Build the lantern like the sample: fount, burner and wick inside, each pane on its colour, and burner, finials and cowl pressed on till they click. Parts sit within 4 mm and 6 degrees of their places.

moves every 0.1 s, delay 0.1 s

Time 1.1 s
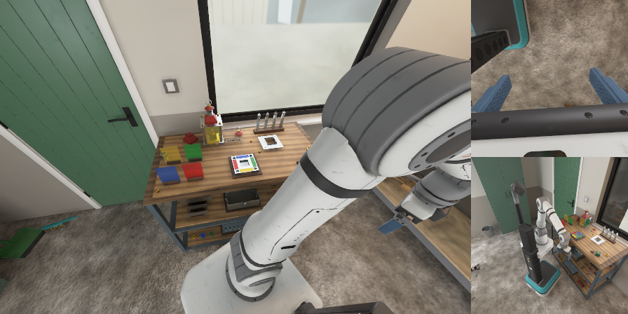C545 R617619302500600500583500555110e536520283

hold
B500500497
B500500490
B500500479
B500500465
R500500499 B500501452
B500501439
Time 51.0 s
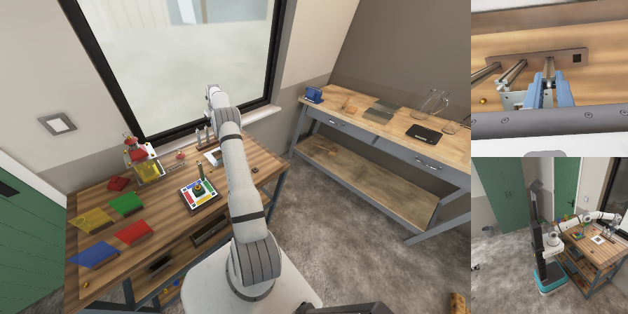C545 R464640461492599511581500559015e490573365

R501476494
R501479481
R502483467
R503489453
R503495445
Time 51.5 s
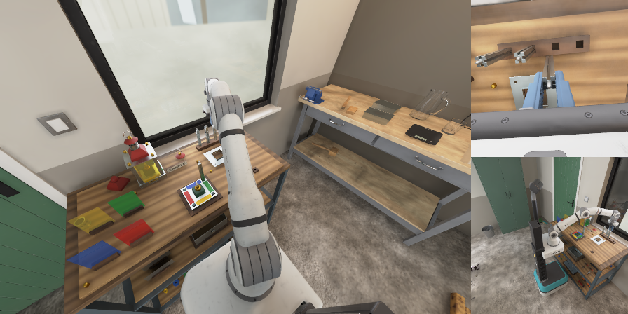C545 R465630451492599512581500559015e492560358

R503498441
R504498440
R504499440
R503499441
R503499441
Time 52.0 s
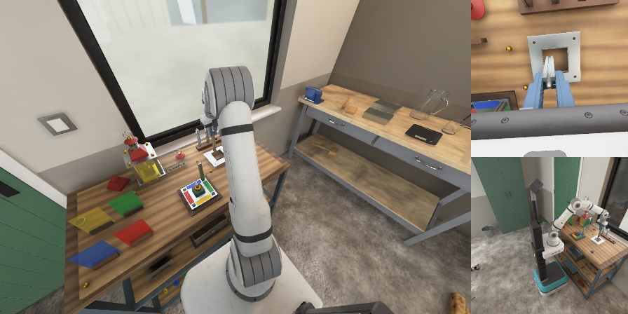C545 R467629420492599512581499559015e495535334

R504499441
R504499441
R503499441
R503499441499499500500
R504499442
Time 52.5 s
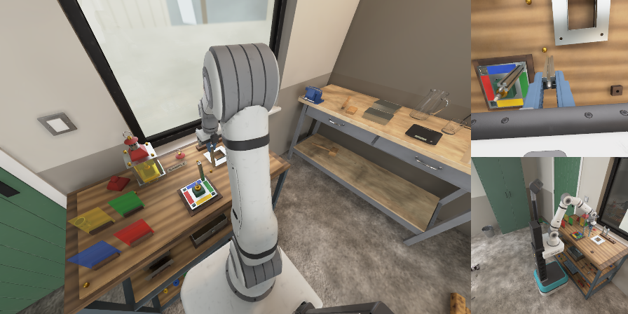C545 R469629388492599512581499559015e500523309

R504499442
R503500444
R503504452
R502508462
R501511476
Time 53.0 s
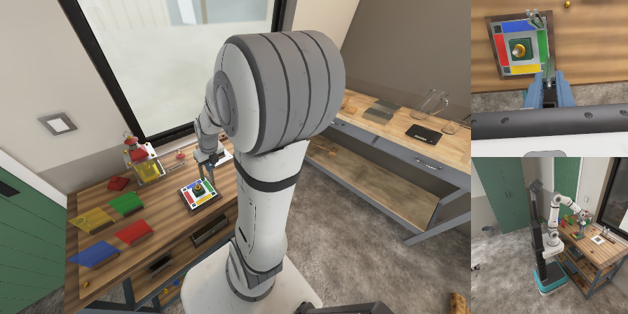C545 R471630359492599512580499560015e507517286

R500511487
R500509495
R500506499
R500503500
hold
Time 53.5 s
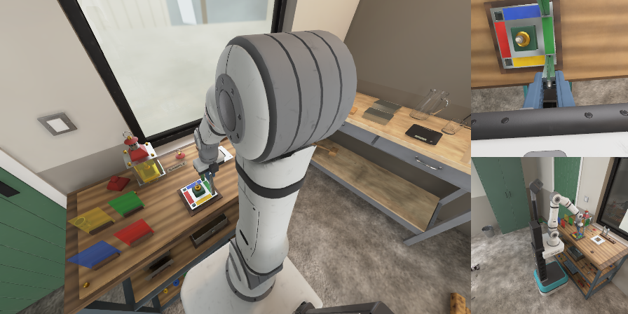C545 R471635354492599511580500560015e508517284

hold
hold
R500502500499500501500
R500503500
R501504500
R501505499
